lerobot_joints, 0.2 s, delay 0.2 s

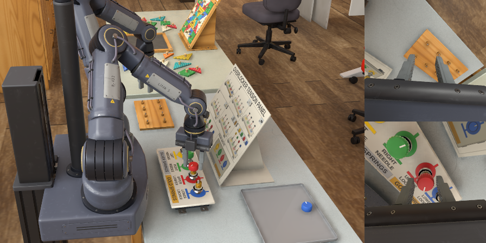R joints -87 69 -66 115 56 55 107, 330 16 948, 0 0 -100, 90 -43 0, 41. L joints 12 -15 -30 127 -27 56 13, 201 420 1041, 0 0 -100, -66 76 0, 39. Torso joints 578. Base. Camera 118 -1280 1839, 12 87 -49, 99 -12 1
{"right_j1.pos": -86.7, "right_j2.pos": 68.6, "right_j3.pos": -65.6, "right_j4.pos": 115.4, "right_j5.pos": 55.9, "right_j6.pos": 54.6, "right_j7.pos": 107.4, "right_grip.pos": 38, "left_j1.pos": 11.9, "left_j2.pos": -15.0, "left_j3.pos": -30.1, "left_j4.pos": 126.7, "left_j5.pos": -27.4, "left_j6.pos": 55.6, "left_j7.pos": 12.6, "left_grip.pos": 36, "t1.pos": 578.2, "forward.pos": 0.0, "left.pos": 0.0, "turn_left.pos": 0.0}

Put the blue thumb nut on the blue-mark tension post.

{"right_j1.pos": -87.1, "right_j2.pos": 66.9, "right_j3.pos": -66.2, "right_j4.pos": 115.3, "right_j5.pos": 53.7, "right_j6.pos": 55.0, "right_j7.pos": 104.5, "right_grip.pos": 38, "left_j1.pos": 11.9, "left_j2.pos": -15.1, "left_j3.pos": -30.0, "left_j4.pos": 126.8, "left_j5.pos": -27.4, "left_j6.pos": 55.6, "left_j7.pos": 12.7, "left_grip.pos": 36, "t1.pos": 578.2, "forward.pos": 0.0, "left.pos": 0.0, "turn_left.pos": 0.0}
